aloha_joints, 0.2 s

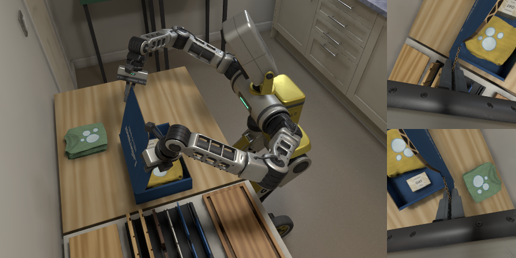R joints 121 33 -93 74 -71 79 -33, 562 -121 224, 41 33 -85, 91 -27 33, 3. L joints 121 45 -94 71 -68 83 -49, 565 238 224, 40 -33 -85, -91 -26 -33, 3. Torso joints 231. Base. Camera 628 894 1052, -22 -66 -71, -94 33 -2
[2.118, 0.780, -1.649, 1.244, -1.192, 1.440, -0.850, 0.03, 2.106, 0.569, -1.620, 1.299, -1.244, 1.371, -0.571, 0.03, 0.231, 0.000, 0.000, 0.000]

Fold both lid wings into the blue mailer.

[2.134, 0.818, -1.663, 1.333, -1.230, 1.387, -0.671, 0.05, 2.124, 0.592, -1.640, 1.375, -1.284, 1.327, -0.387, 0.05, 0.231, 0.000, 0.000, 0.000]
